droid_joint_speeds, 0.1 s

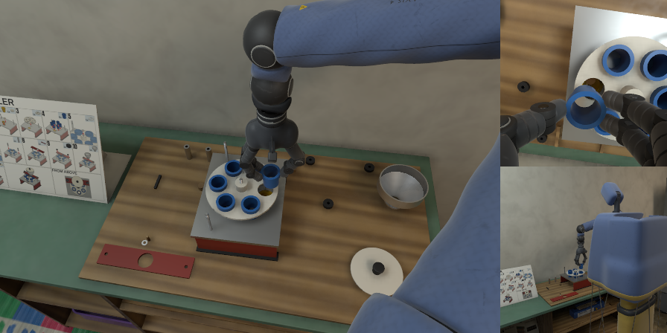R joints 107 42 -116 119 -71 4 77, 660 -218 217, 0 -1 -100, 4 100 -1, 38, tips 0 -30 176, 15 31 177, -15 30 178. Torso joints 839. Camera 141 -215 907, 61 6 -79, 4 -100 -4

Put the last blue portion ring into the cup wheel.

[-0.09, 0.01, 0.03, 0.06, 0.07, -0.15, 0.31, 0.85, 0.000, 0.000, 0.000, 0.000, 0.000, 0.000, 0.000, 0.000, 0.000, 0.001]
